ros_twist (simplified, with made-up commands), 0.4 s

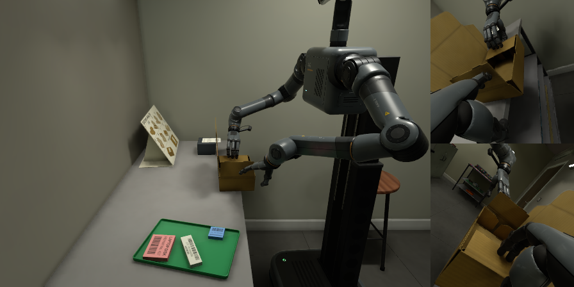R 429 -206 897, 9 33 -94, 17 93 34, 52, tips 17 12 124, 27 81 125, 6 82 124, -16 81 121. L 361 149 915, 2 -2 -100, -48 88 -3, 83, tips 20 -49 118, 34 -146 92, 6 -152 101, -22 -144 97. Base. Camera 594 1113 1462, -4 -94 -35, -100 5 -2

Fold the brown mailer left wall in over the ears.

right_twist: {linear: {x: 0.000, y: 0.000, z: 0.000}, angular: {x: 0.00, y: 0.00, z: 0.00}}
right_gripper: {position: 0.050}
right_thumb: {thumb_x: 0.000, thumb_y: 0.000, thumb_z: 0.000}
right_index: {index_x: 0.000, index_y: 0.000, index_z: 0.000}
right_middle: {middle_x: 0.000, middle_y: 0.000, middle_z: 0.000}
right_ring: {ring_x: 0.000, ring_y: 0.000, ring_z: 0.000}
left_twist: {linear: {x: 0.050, y: -0.093, z: -0.026}, angular: {x: -0.27, y: -0.10, z: -0.56}}
left_gripper: {position: 0.081}
left_thumb: {thumb_x: 0.000, thumb_y: 0.000, thumb_z: 0.000}
left_index: {index_x: -0.004, index_y: 0.021, index_z: 0.027}
left_middle: {middle_x: 0.000, middle_y: 0.000, middle_z: 0.000}
left_ring: {ring_x: 0.000, ring_y: 0.000, ring_z: 0.000}
cmd_vel: {linear: {x: 0.000, y: 0.000}, angular: {z: 0.000}}
